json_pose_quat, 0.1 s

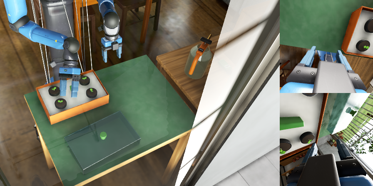R 473 -123 148, 68 -32 -66, 72 49 50, 66. L 308 160 141, 12 1 -99, 8 -100 0, 70. Base. Camera 1316 -313 1239, -52 36 -77, 43 89 12
{"right": {"position": [0.473, -0.123, 0.148], "rotation": [0.405, 0.501, 0.762, 0.059], "gripper": 0.066}, "left": {"position": [0.308, 0.160, 0.141], "rotation": [0.004, -0.997, -0.038, -0.061], "gripper": 0.070}, "base": [0.000, 0.000, 0.000]}

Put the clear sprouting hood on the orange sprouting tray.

{"right": {"position": [0.492, -0.115, 0.149], "rotation": [0.378, 0.569, 0.726, 0.079]}}
